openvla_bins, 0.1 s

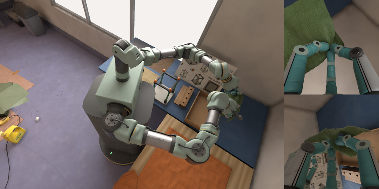R 534 91 860, 71 27 65, -71 32 63, 5, tips 0 -3 144, 14 8 144, -10 6 144. L 605 -15 930, 70 51 49, 42 -86 30, 5, tips 0 6 146, 13 -7 144, -9 -7 144. Base. Camera 1875, 7 -53 -85

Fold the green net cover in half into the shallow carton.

134 127 130 131 129 128 0 128 128 128 128 128 128 128 128 128 134 128 131 130 130 129 0 128 128 128 128 128 128 128 128 128 128 128 128
